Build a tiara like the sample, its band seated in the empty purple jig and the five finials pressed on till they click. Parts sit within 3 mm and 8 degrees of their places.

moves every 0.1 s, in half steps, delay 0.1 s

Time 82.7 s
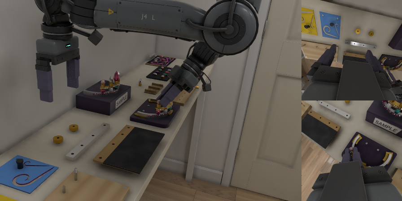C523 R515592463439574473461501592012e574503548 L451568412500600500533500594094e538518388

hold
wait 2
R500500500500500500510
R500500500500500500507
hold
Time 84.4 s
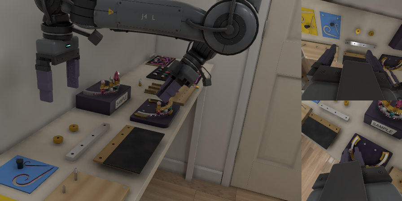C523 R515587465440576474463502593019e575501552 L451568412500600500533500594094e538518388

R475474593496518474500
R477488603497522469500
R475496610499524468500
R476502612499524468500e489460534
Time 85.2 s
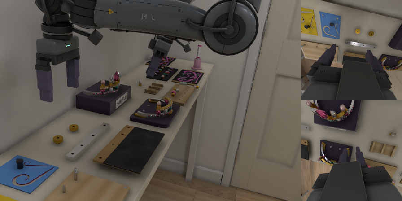C523 R505582509470595488499513599026e573483570 L451568412500600500533500594094e538518388

R476526607506526470500
R477530605507526472500
R481532592506524476500
R485534578507520480500
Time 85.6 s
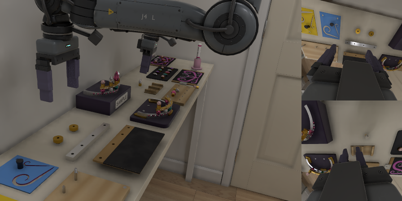C523 R500588533489599495522507597026e564482568 L451568412500600500533500594094e538518388

R489532551506514487500
R493526528503508492500
R499518513
hold
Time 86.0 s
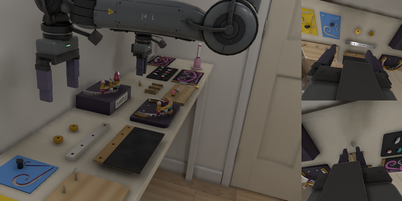C523 R498595545500600499533500594026e557484564 L451568412500600500533500594094e538518388

R500502500
hold
hold
R499506498
R500514500
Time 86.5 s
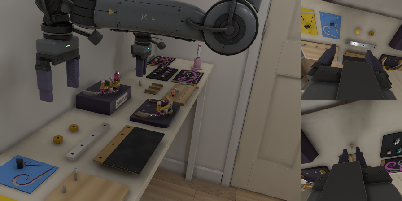C523 R497596546500600500533500594026e556484563 L451568412500600500533500594094e538518388

R499526498
R499536498
R502538499
R502532499
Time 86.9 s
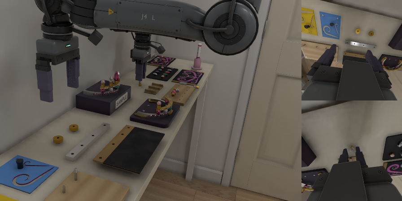C523 R497601546500600500533500594026e555487560 L451568412500600500533500594094e538518388

R501522502
R498510501
hold
R500500500
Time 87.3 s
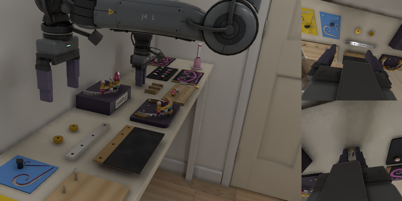C523 R497606545500600500533500594026e554489558 L451568412500600500533500594094e538518388

R500500500501500502474
hold
hold
hold
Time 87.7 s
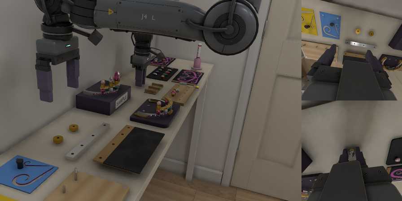C523 R497606545500600500533500594024e554489558 L451568412500600500533500594094e538518388

R500500500
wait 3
R499494498
R502488495500498500500e497490508
R506474481500496500500
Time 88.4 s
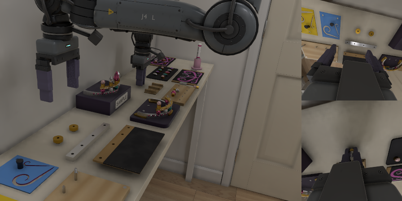C523 R497606545500600500533500594014e554489558 L451568412500600500533500594094e538518388

R511462462500492500500
R520456435499488498500
R526454411499484498500
R530456397500480500500
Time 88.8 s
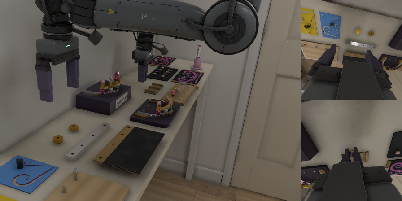C523 R500598537500600500528500596014e557486562 L451568412500600500533500594094e538517388

R533462394500480500500
R533470389499480498500e485514482
R530476388499478498500e477518472
R530480386500478500500e474524460
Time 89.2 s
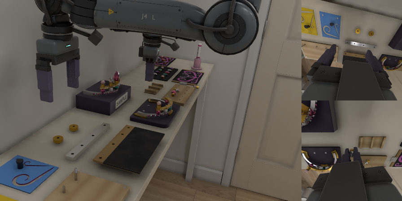C523 R507590514500600500513500599014e556488560 L451568412500600500533500594094e538518388

R533484385500478500500e473528452
R533492385500478500500e470532443
R532498387500478500500e470534437
R531506396499480498500e475532435
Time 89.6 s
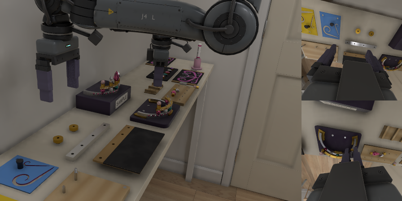C523 R514586488499600500496500600014e550494550 L451568412500600500533500594094e538518388

R526514411499484498500e480526437
R517520438500488500500
R511522462500492500500
R505514485
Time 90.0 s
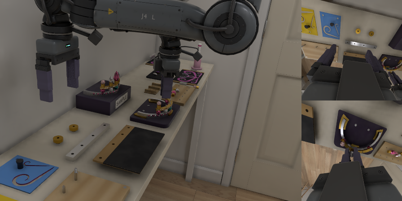C523 R520589469500600500483500599014e546500537 L451568412500600500533500594094e538517388

R500506496
hold
hold
hold
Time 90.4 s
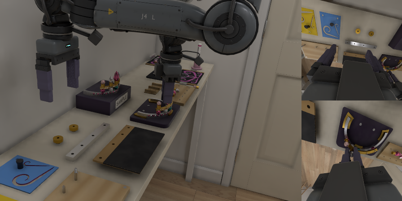C523 R520591467500600500481500598014e546501535 L451568412500600500533500594094e538517388

R500502500
R501504502
R503506501501500502500
R503508501
R500508500
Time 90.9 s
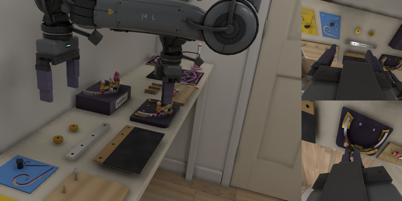C523 R520592467500600500481500598014e546501535 L451568412500600500533500594094e538517388

R499510498
R499508498
R499506498
R500504500
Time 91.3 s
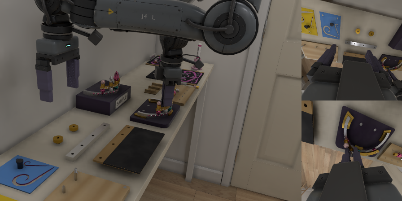C523 R520594467499600500481499598014e547501534 L451568412500600500533500594094e538518388

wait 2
R500502500
R501506502
R501508502
R501512502
R501514502
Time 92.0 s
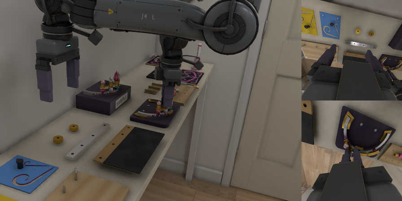C523 R520594467499600500481500598014e547501534 L451568412500600500533500594094e538517388

R503514501
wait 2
R501508502
R500504500500500500510
R500502500500500500507
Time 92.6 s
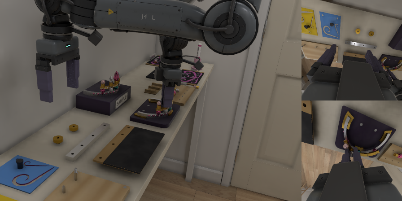C523 R520595467499600500481500598014e547501534 L451568412500600500533500594094e538518388

hold
hold
hold
hold
hold
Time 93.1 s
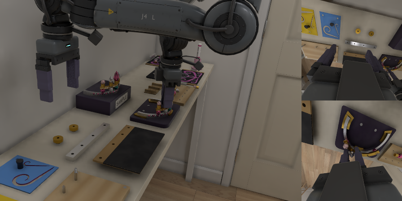C523 R520595467499600500481500598021e547501534 L451568412500600500533500594094e538518388

hold
R500494500
R500486500
R501468504500498500500
R502450510500494500510
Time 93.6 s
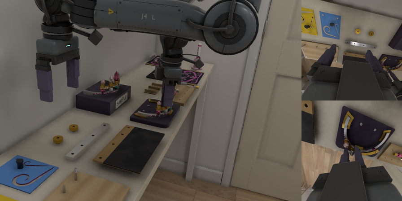C523 R521592467499600500481500598021e547501535 L451568412500600500533500594094e538518388

R506442528500482500500e490478531
R510444550500468500500e479458553
R516460575502450499500e485444574
R521482595501436497500e510442584
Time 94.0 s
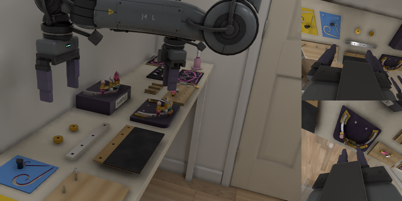C523 R522580475499600500463500593031e545496542 L451568412500600500533500594094e538518388

R522504605501430497500
R523520607500428500500e557456579
R522534603500430500500
R522544599500432500500
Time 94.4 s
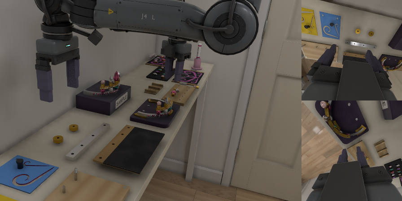C523 R527582498500600500421500561031e552485561 L451568412500600500533500594094e538518388

R518550587500438500500
R515552573500450500500
R510544550500466500500
R506534528500480500500
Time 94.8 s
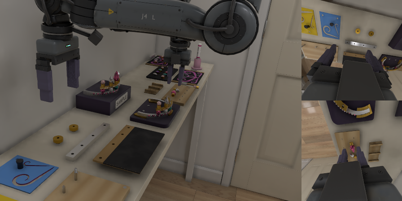C523 R531593516500600500403500524031e560478569 L451568412500600500533500594094e538517388

R502520510
R501508502500498500500
R500502500
hold
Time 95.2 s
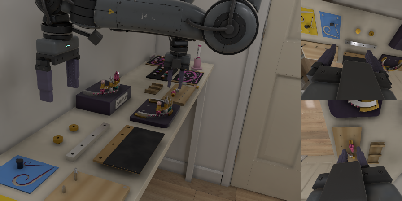C523 R531597518500600500402500518031e561479569 L451568412500600500533500594094e538517388

hold
R499504498
R499510498
R500518500
R500522500
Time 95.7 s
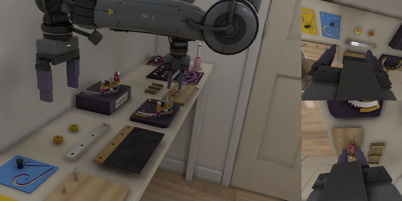C523 R531598518500600500402500518031e561479569 L451568412500600500533500594094e538517388

R500522500
R500518500
R500510500
R500504500
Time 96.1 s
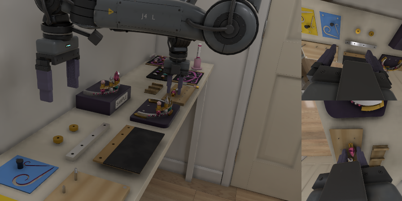C523 R531603518500600500402500518031e561482567 L451568412500600500533500594094e538517388

R500502500
hold
hold
R500500500500500500469
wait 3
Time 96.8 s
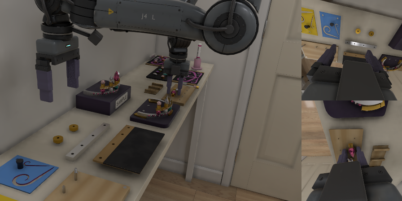C523 R531603518500600500402500518031e561482567 L451568412500600500533500594094e538517388

hold
hold
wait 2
R500494500500502500500
R500488500498504501500
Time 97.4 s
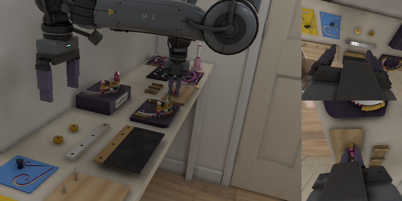C523 R531603518500600500402500518018e561482567 L451568412500600500533500594094e538517388

R499478496497514503500e508486514
R496468491494530507500
R496466482490554512500
R497468475484574515500
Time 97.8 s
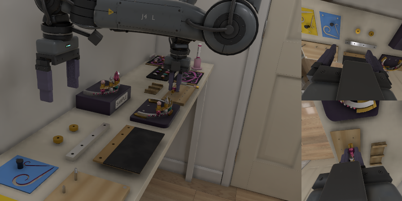C523 R531598517497600498405498530018e563480569 L451568412500600500533500594094e538518388

R495474470476586515500
R492478469471592515500e560496512
R492478469467594515500e557498509
R492478467462594512500e557502504
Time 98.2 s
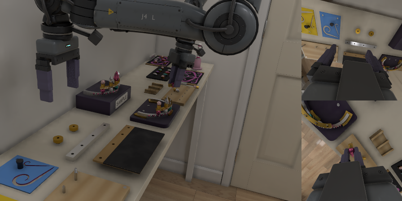C523 R530592511482598488442499581018e576479573 L451568412500600500533500594094e538518388

R494480468457592510500e555504498
R492480469453590507500
R492480469450588504500
R492482469445586502500
